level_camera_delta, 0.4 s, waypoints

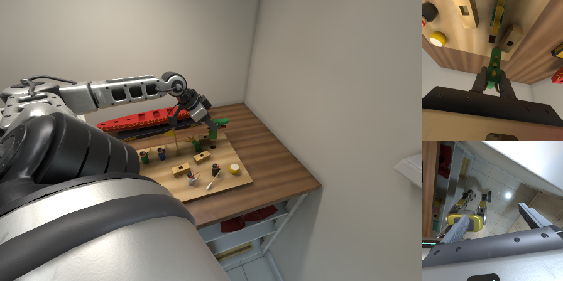R 318 75 -100, 0 100 0, 83 0 -56, 110. L 6 361 495, 54 82 18, -31 0 95, 27. Base. Head 52 42. Camera 480, 0 66 75, 100 0 0

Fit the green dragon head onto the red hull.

R500500500 L477448631500496500473 B500500500
